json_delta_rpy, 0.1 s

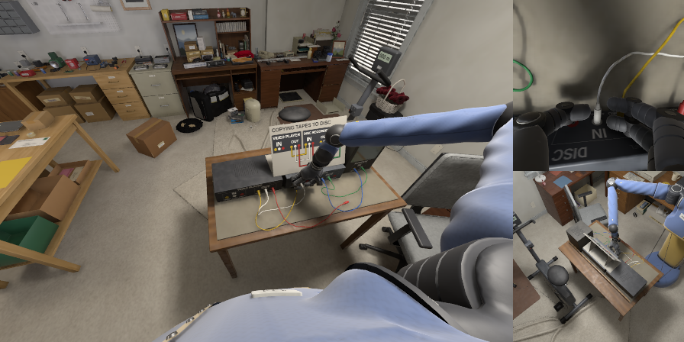R 626 -396 46, 13 13 -98, 2 99 14, 24, tips 0 -23 159, 15 22 160, -15 24 160. Base. Camera 132 -26 808, 65 -15 -75, -23 -97 0

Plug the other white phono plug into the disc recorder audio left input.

{"arm": {"position": {"x": -0.9, "y": -0.2, "z": 1.6}, "grip": 0.16}}
